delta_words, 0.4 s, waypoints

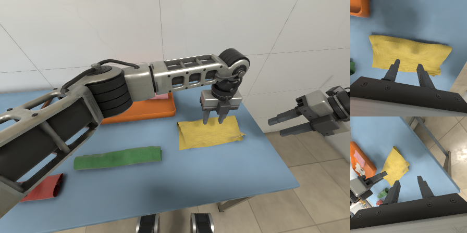R 314 327 245, -49 84 21, 77 54 -34, 46. L 136 372 310, -1 100 0, 100 1 7, 46. Base. Head 0 49. Camera 442, 0 75 66, 100 0 0

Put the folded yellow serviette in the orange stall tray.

R down 1 tipaway 1 ccw 4 tipleft 2 L left 1 down 57 ccw 4 tipright 1 B500500500 E500500
